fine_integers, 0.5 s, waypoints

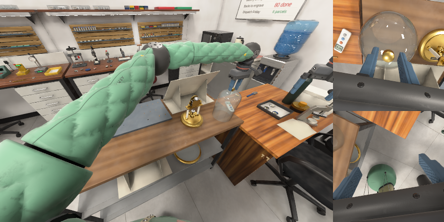R 618 -624 321, 1 0 -100, -40 -91 0, 110. L 798 -383 240, 0 0 -100, -36 93 0, 37. Base. Head 4 41. Camera 147 -4 601, 75 6 -66, 7 -100 -1
61774,-62425,32141,-30728,6488,-86,11000,79792,-38294,23976,5711,-30858,-42,3700,0,0,0,681,7150

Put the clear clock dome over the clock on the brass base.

61760,-62394,32171,-30727,6484,-91,11000,79814,-38316,23509,5716,-30866,-32,1200,-2,3,0,683,7147
